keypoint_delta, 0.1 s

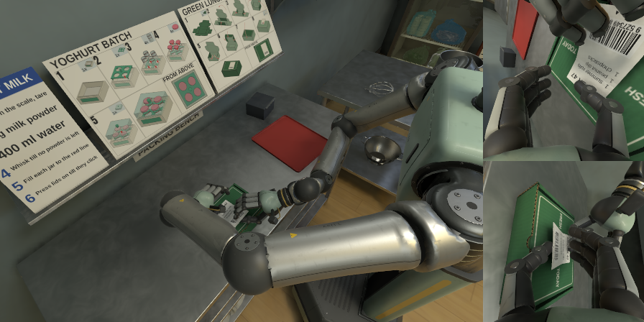R -30 764 426, -89 44 -11, -45 -86 25, 25, tips 0 -25 144, 23 17 146, 0 17 147, -23 17 147. L -103 775 491, 46 66 59, -11 71 -70, 37, tips 0 27 144, 23 -28 146, 0 -28 146, -23 -28 147. Base. Camera 886, -3 76 65, 100 4 0

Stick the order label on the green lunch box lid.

R500500500499496501503504499t500503500i500500500m500500500r500500500 L503503497499509491502491509t500512502i500500500m500500500r500500500
